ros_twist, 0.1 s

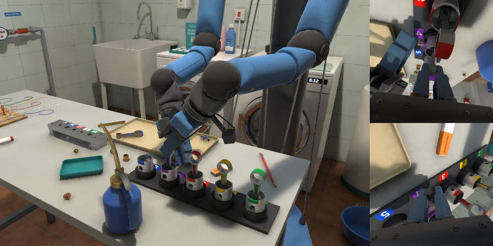R 529 7 49, 27 55 -79, -13 83 54, 18. L 586 10 108, 8 -56 -82, 99 16 -1, 14. Base. Camera 1036 437 441, -70 -59 -40, -64 77 0

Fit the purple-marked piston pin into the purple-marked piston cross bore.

right_twist: {linear: {x: 0.039, y: 0.009, z: 0.001}, angular: {x: 0.00, y: 0.00, z: 0.00}}
right_gripper: {position: 0.018}
left_twist: {linear: {x: 0.004, y: 0.003, z: -0.001}, angular: {x: 0.00, y: 0.00, z: 0.00}}
left_gripper: {position: 0.000}
cmd_vel: {linear: {x: 0.000, y: 0.000}, angular: {z: 0.00}}
